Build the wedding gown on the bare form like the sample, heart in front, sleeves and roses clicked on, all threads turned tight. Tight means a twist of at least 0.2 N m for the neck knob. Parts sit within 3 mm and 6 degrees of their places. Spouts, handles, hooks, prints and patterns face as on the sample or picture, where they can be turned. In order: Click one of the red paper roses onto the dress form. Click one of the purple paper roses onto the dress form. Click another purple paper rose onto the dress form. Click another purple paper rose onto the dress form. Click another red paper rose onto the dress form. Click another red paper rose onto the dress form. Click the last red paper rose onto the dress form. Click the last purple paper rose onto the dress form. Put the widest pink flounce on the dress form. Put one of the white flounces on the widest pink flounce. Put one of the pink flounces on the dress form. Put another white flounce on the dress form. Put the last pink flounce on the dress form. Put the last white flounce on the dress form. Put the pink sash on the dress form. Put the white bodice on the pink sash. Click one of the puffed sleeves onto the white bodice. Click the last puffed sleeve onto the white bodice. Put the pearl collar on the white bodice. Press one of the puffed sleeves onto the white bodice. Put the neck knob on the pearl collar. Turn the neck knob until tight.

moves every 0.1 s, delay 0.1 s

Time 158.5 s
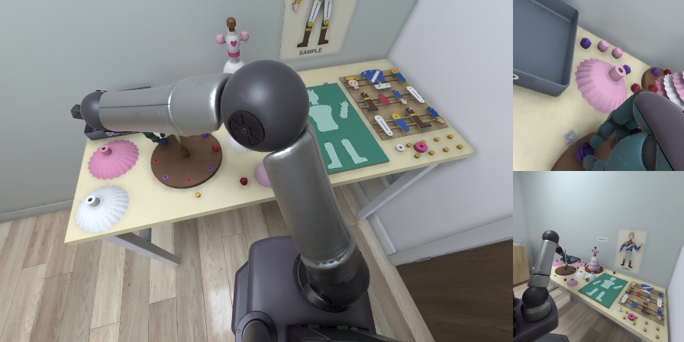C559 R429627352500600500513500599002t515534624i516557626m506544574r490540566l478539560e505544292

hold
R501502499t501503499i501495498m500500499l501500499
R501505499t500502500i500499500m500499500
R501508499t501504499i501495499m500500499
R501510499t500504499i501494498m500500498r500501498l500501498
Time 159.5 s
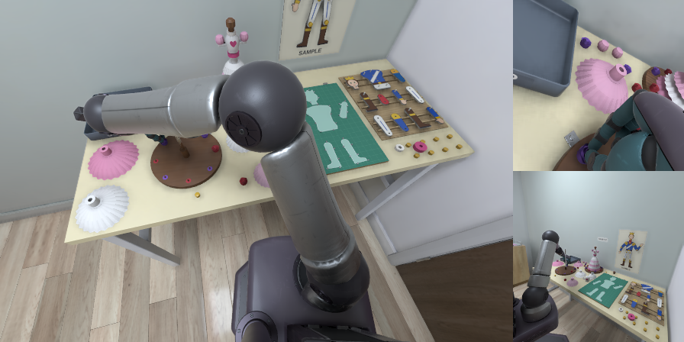C559 R428629352500600501513499599000t515540623i517553625m506544570r490540562l479539556e504545292

Rl500501499
R500510497
R500504497
R500498497
R500495497
R500490498
R498482502500499501500t500497500i500501500m500500501r500500501l501500501
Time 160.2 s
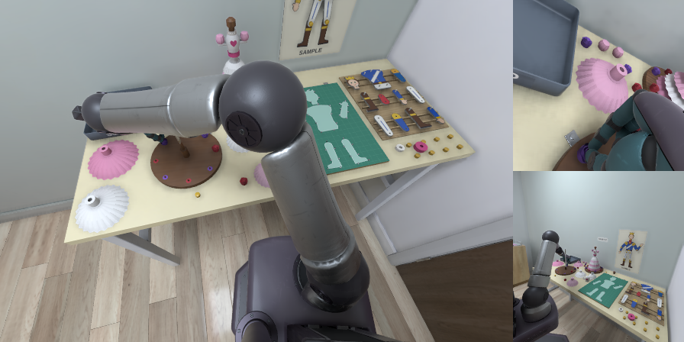C559 R429628352501600500513500599000t515540623i517552624m506544568r490541560l478540554e504545292

R495473509500498501500t500488501i499513501m500500502r500499503l501499503
R489464521500494502500t500483501i499519501r500499505l501498503
R485459532500490502500t500485501i499517501m500500502l500498503
R485459544500487502500i499510500m500500502l500500502e501512523
R489463553501486503500m500500502r500500501e500517528
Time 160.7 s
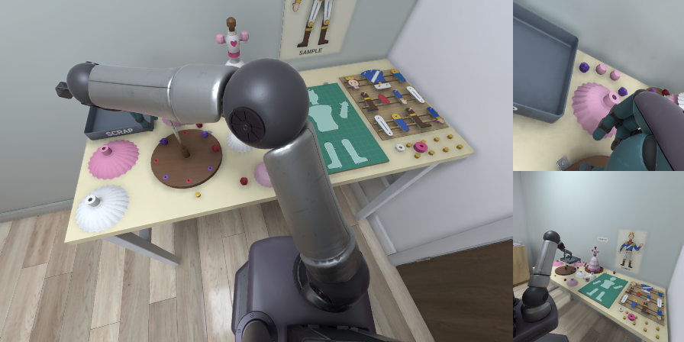C559 R424615359499600499505501600019t515523624i516570626m506544571r490540565l479538558e505545293

R498472559501486503500m500500502l500501501e503518531
R507482561500486503500m500500502
R518495561500486503500m500500502
R527507559500485503500
R535520554500486503500
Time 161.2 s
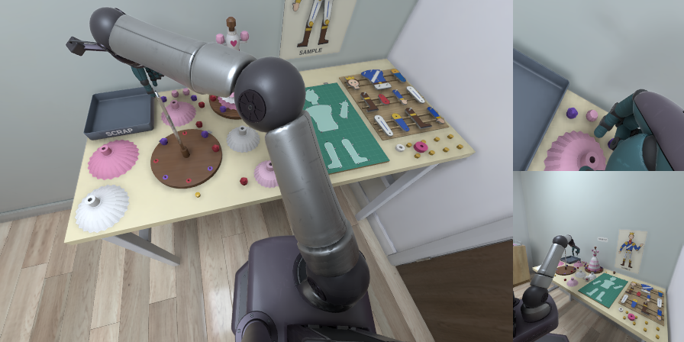C559 R425607384496600498485501599022t515521624i515573625m506543574r490540566l479539559e507552306

R538528548500486503500
R538535541500486503500
R535537535500487503500
R528534526500489503500
R519527517500492502500
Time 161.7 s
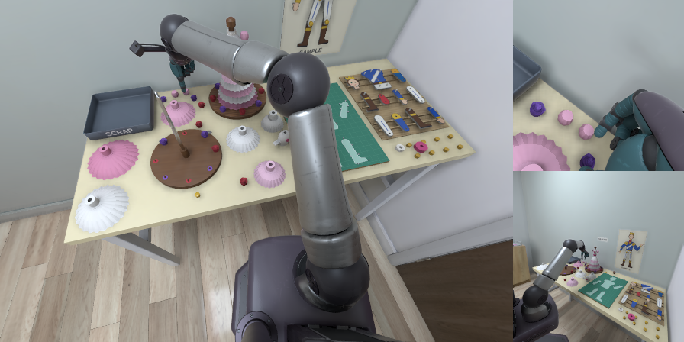C559 R440620403492600496465501594022t515521624i515573625m506544574r490540566l479539559e519557318

R511516508
R505508503500498501500
hold
R501500499
hold
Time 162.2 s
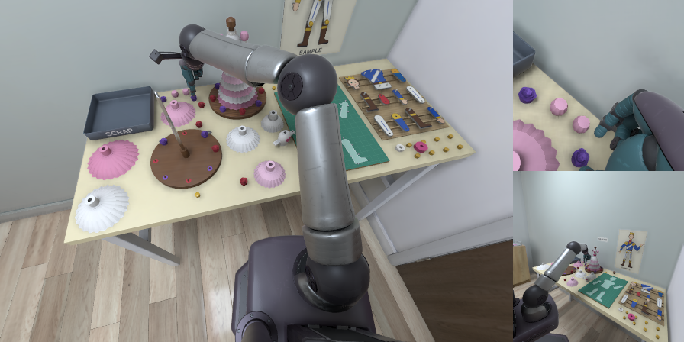C559 R443626407491599496459500591022t515521624i515573625m506544574r490540566l479539559e524561322

hold
R501507499
R501515499
R501521499e500507506
R501520498t500505500i500496500e500507506
R501515499
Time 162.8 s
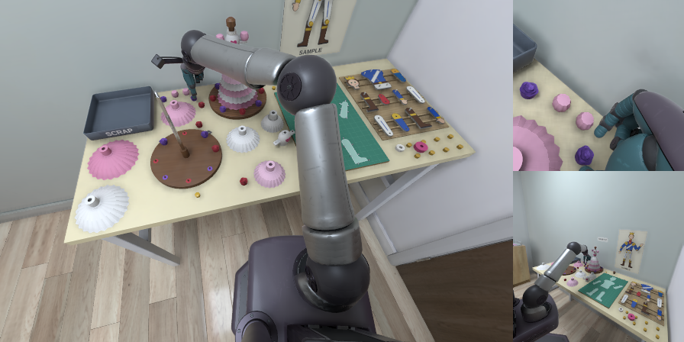C559 R443630407491599496459500591022t515521624i515573625m506544574r490540566l479539559e524561323

R501509499t500505500i500496500
Rt500504500i500496500
Rt500504500i500496500
Rt500504500i500496500
Rt500504500i500495500
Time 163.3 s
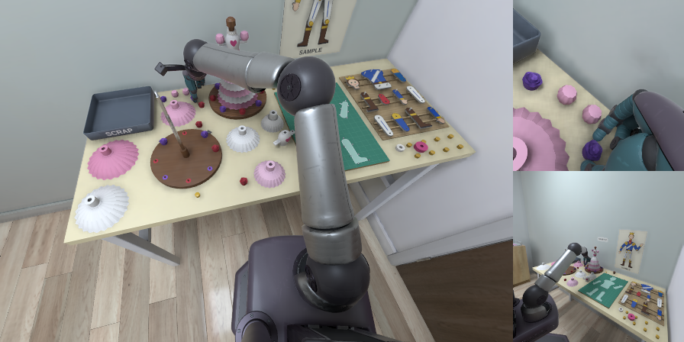C559 R443634407491599496460500591012t515528624i515567625m506544574r490540566l479539559e524563324

Rt500504500i500495500
Rt500502499i500498499
Rt500506498i501494498m500500499r500500499l500500499
Rt500510497i501490497m500500497r500500497l501500497
R502494497t501511497
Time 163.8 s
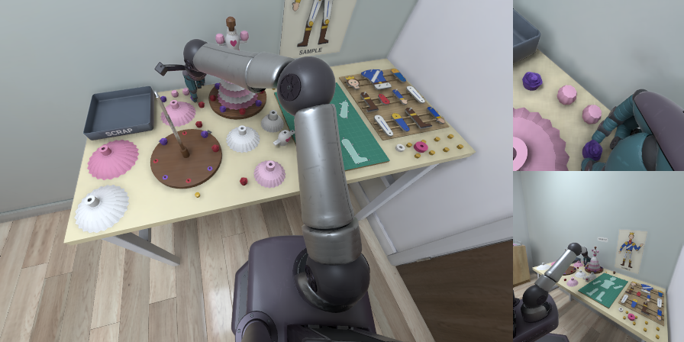C559 R443634407491599496460500591009t515530624i515564625m506544574r490540566l479539559e524563324

R504486495500499500500t501511497i501490497m500500497r500500497l501501497
R510479486500497500500m500500497r500500497l501500498
R518477473500493500500i502490497m500500497r500500497l500500498
R525480459500489500500m500500497r500500497l500500498
R529482449500486500500
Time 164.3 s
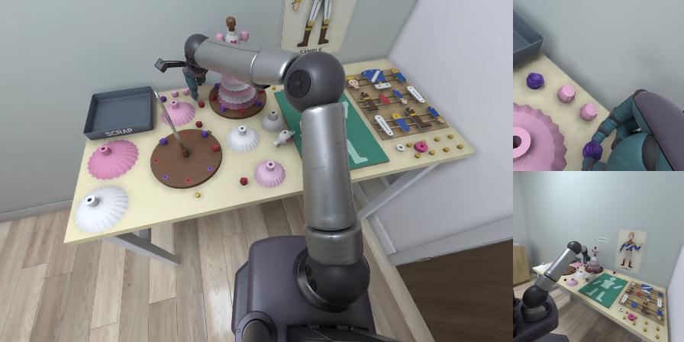C559 R446629403491599496457500590008t515531624i515563625m506544569r490540561l479539555e528558321

R529485442500485500500m500500497r500501497l500501498
R528487438500485500500e543472467
R525489435500485500500t502511497m500500497l500501498
R522490434499485500500m500500497r499501499
R519490433499484500500
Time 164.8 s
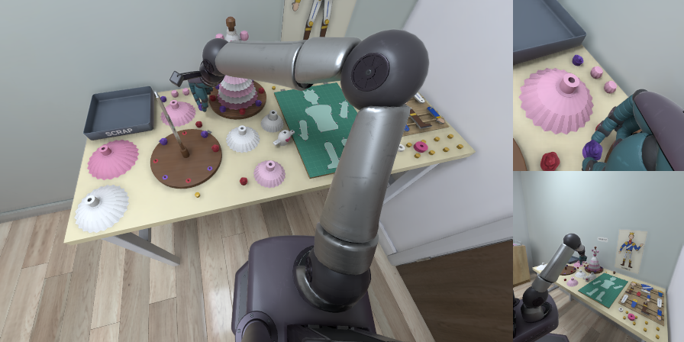C559 R458623379492600495439499579008t515531624i516563625m507544565r491541557l479541552e545544307

R516491433499484500500
R514493432499485500500i501490497m500501499r500501499l500501499
R512495431499485500500e526489466
R510498432499485500500e526492469
R510500435499485500500e525495473
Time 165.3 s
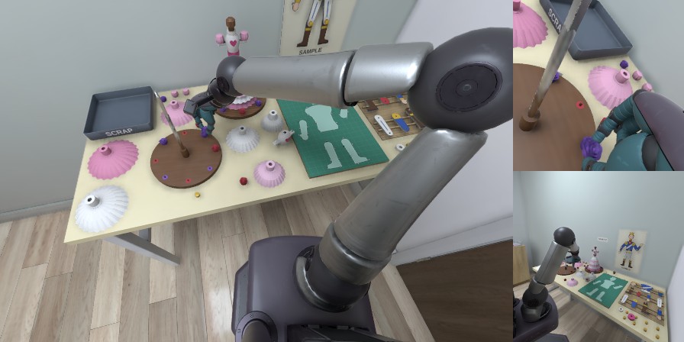C559 R464620351493600493423500564008t515531624i516563625m507545562r490542556l478542551e557537290

R508504443499487500500e522498479
R507507456499489500500
R505507472500493500500
R503504485500496500500
hold
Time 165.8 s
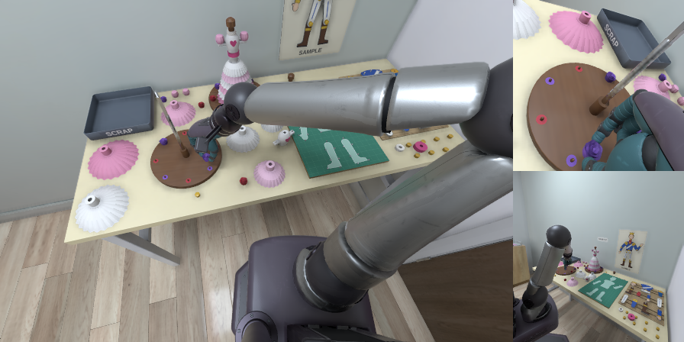C559 R467622329495600492413500549008t515531624i515563625m507545562r490542556l478542551e566536282

hold
hold
hold
R500506500t502514496i502487496r500501500
R500513500t502515496i502486496
R500518500t502515495
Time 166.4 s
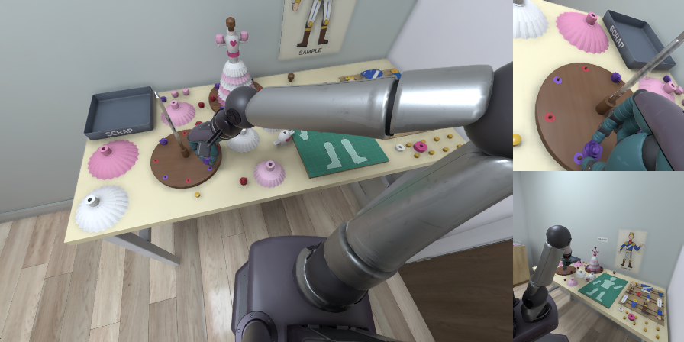C559 R467623328495600491412500548008t515531624i515563625m507545562r490542556l478542551e566536282

R500518500
R501515499
R501511499
R501509499
R501508500
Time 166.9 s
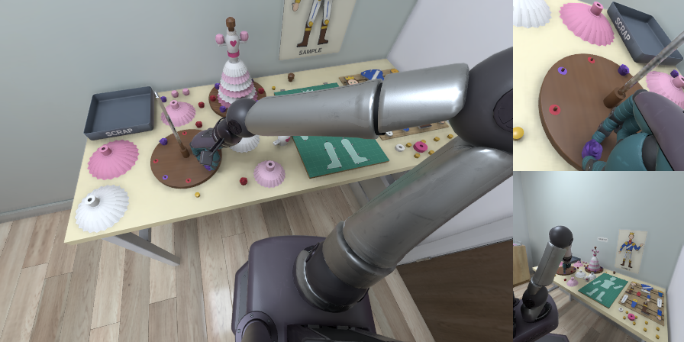C559 R467630328495600491412500548007t516532624i515564625m507545562r490543556l478542551e564536285

R500507499
R500507499
hold
hold
R501505499
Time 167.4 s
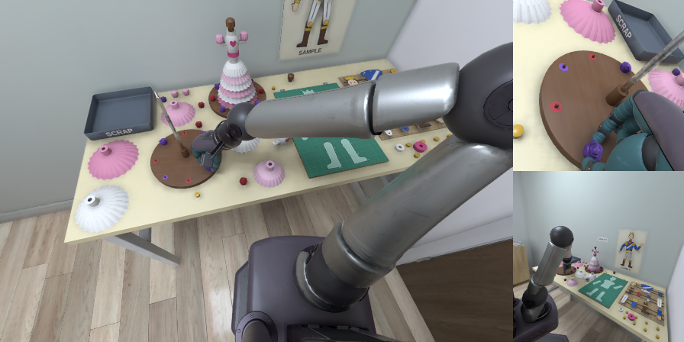C559 R467632328495600492412500548008t516531624i515562625m507545562r490543556l478542551e563536287

hold
hold
R501501499
R501497498
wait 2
R501498499
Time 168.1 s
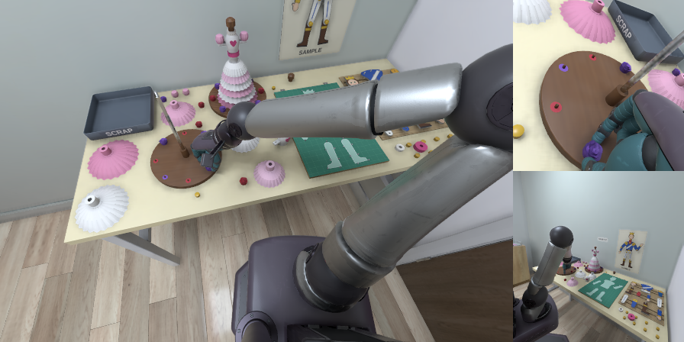C559 R467631328495600492412500548008t516531624i515563625m507545562r490543556l478542551e563536286

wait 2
Rt501512497i502489497
R500497499t500504499i500496499
Rt500499500i500501500
R501495499
R503489499t500498500i500502500
R507483499500498500500t500496500i500504500
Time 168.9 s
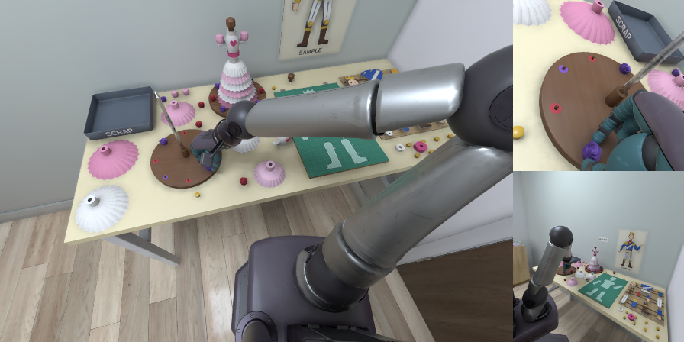C559 R467630328495600491412500548010t515529624i515565625m507545562r490543556l478542551e563536285

R515481496501494500500t500493500i500507500m500500502r500498503l500499501
R525483492502489499500t500494500m500498507r500498507l501498505
R537488486504484498500t500496500m500499509l500498504
R545493483505480498500m500499508r500500503l501499506
R547497480505479499500m500500505r500500502
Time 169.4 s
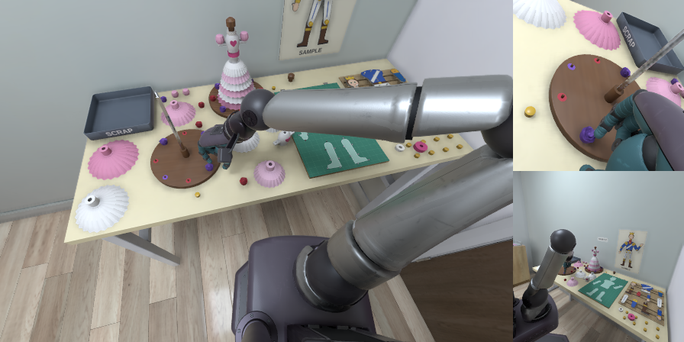C559 R477624325498600494407500536020t515522624i515572625m507543570r490541562l478540555e575539283

R544500480505480499500r500500502l501499504
R534504483504484499500m500500502l500500502
R523507487503488499500r500500502l500500501
R512506492501493499500t500499500
hold
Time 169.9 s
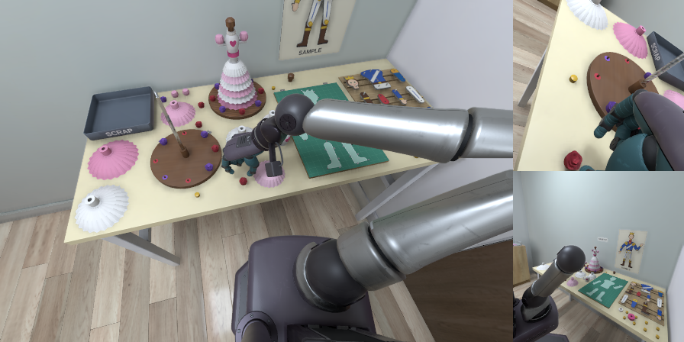C559 R491625319499600500401499512021t515522624i515572625m507543574r490541565l479539559e596552281

hold
hold
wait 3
R500501500
hold
hold
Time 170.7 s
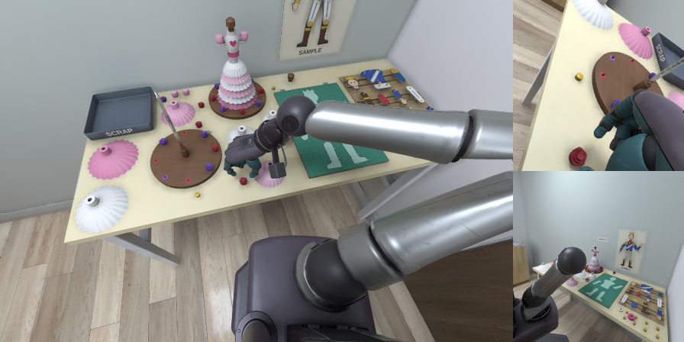C559 R492626318500600500401500511021t515521624i515572625m507543574r490541565l479539559e597553281

R500500499
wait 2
R500508499
R500516499
R500521499
R501520499t500504500i500495500
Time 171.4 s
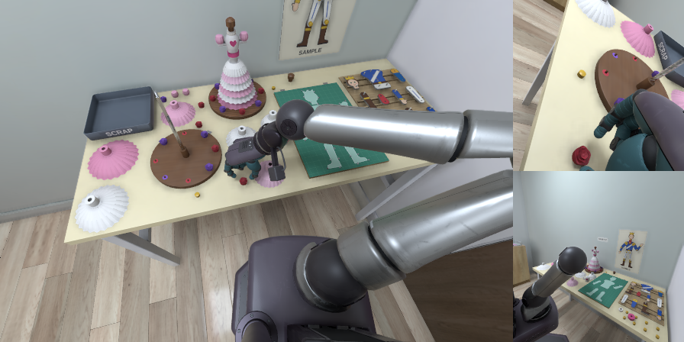C559 R492629318500600500401500511021t515521624i515572625m507543574r490541565l479539559e597553282

R501515499
R500509499t500504500i500495500
R500505499t500503500i500495500
Rt500503500i500495500
Rt500503500i500495500
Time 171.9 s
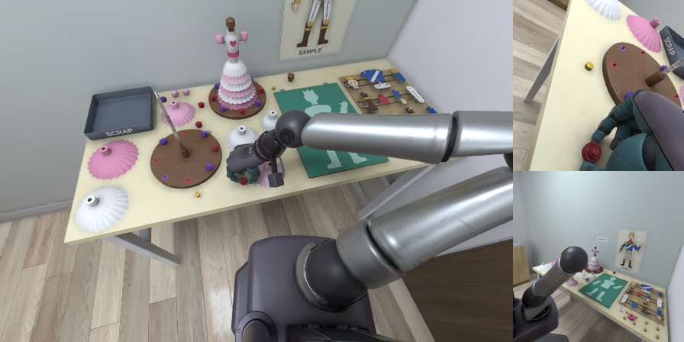C559 R492635318500600500401500511013t515526624i515565626m507543574r490541565l479539559e595553284

Rt500503500i500494500
Rt500499500i500498499
Rt500504499i501495498m500500499
Rt501509498i502492497m500500497r500500498l500500498
Rt501512497i502490497r500500497
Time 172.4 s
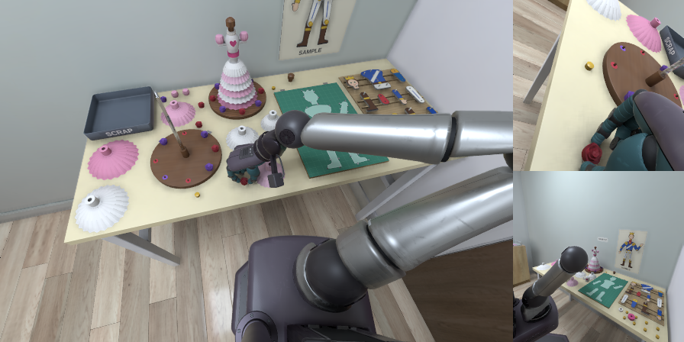C559 R492635318500600500401500511010t515527624i516561625m507543574r490541565l479539559e595553284

R499494499m500500497l501500497
R497487499i501490497m500500497r500500497
R489480500m500500497r500500497l501501498
R478479500m500500497l500500498
R465480499m500500497r500500497l500500498
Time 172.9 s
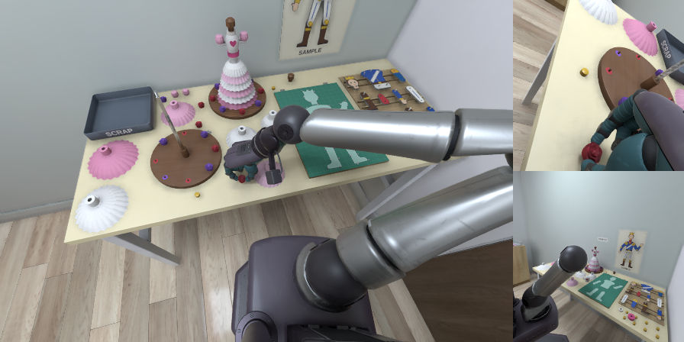C559 R490630318500600500401500511009t515529624i516561625m507543569r490541561l479540555e595552283

R453483498
R445486498m500500497r500501497l500501498
R441487497
R442488498
R445489498m500501498r499501499l500501498
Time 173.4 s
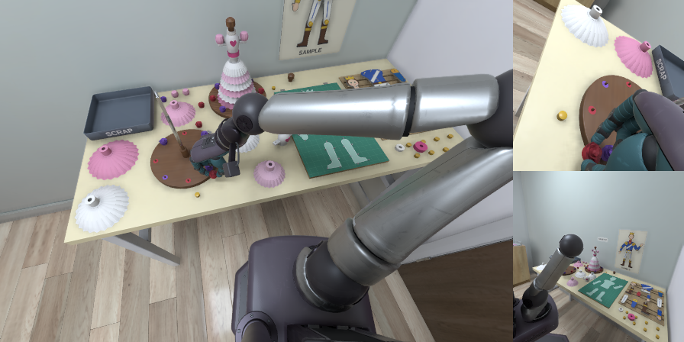C559 R469624318501600499401501511009t515529624i516561625m507543565r490541557l479541553e578544290

R454494498
R465499499
R479502499m500501499r500501499
hold
R497500499
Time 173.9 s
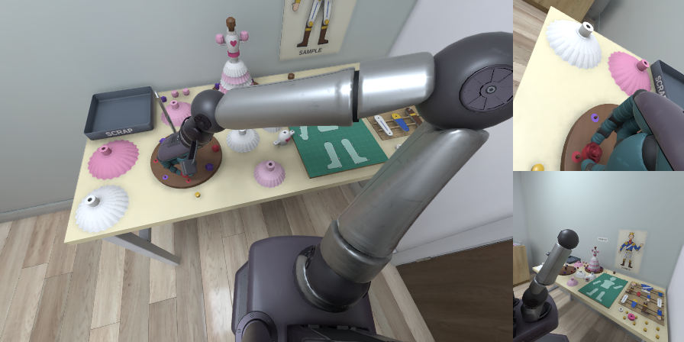C559 R453623317501600499401501511010t515529624i516561625m507545563r490542556l478541551e561540295

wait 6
R502499499
hold
hold
hold
R501506500t501512497i502488496
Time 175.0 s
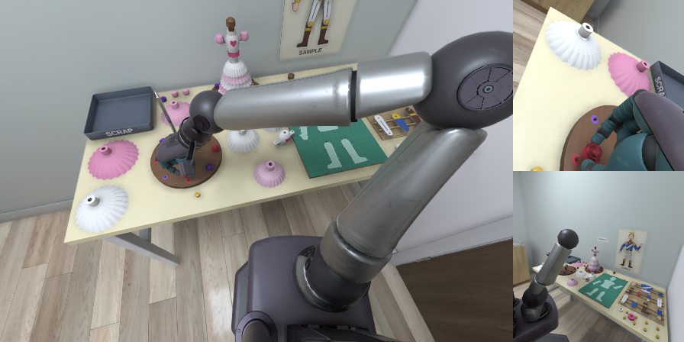C559 R453623317500600500401500511010t515529624i516561625m507545563r490543556l478541551e560539295

R501513500t501514496i502486495
R501517500t501515496i502485495
R501517499
R501514499
R501512499
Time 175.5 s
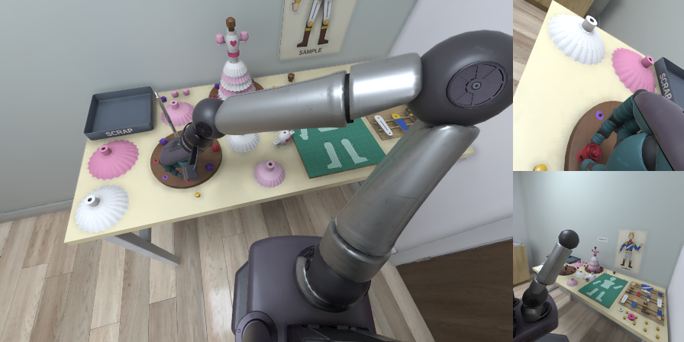C559 R453628318500600500401500511009t515529624i516561625m507545562r490543556l478541551e558540297

R500509500
R501508500
R501508499
R501508499
hold
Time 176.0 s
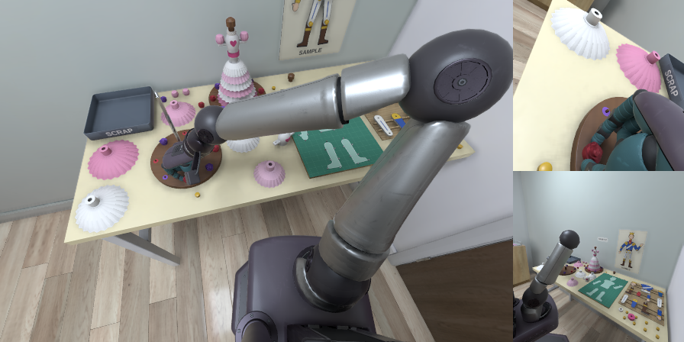C559 R452632318500600500401500511009t515529624i516560625m507545562r490543556l478541551e557541299

R502507499
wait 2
R502502499
R502498499
R501497499
R501497499
